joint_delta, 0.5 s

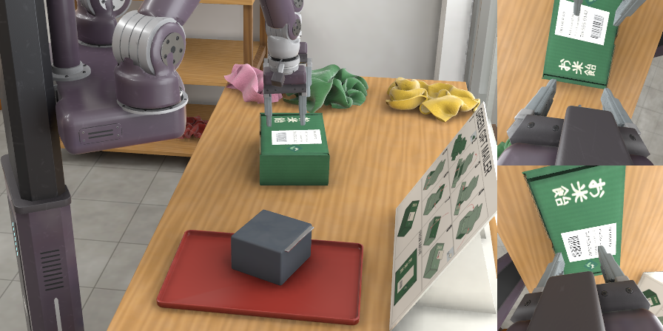R joints -33 47 16 90 -5 26 -31, 432 39 122, 4 -2 -100, 93 -37 4, 66. L joints 9 47 33 61 27 55 -140, 497 177 127, -15 -39 -91, -93 37 0, 88. Torso joints 799. Base. Camera -286 -1562 896, 32 83 -45, 93 -37 0

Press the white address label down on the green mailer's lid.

R505493495499503514492500 L500501500499500500500500 B500500500
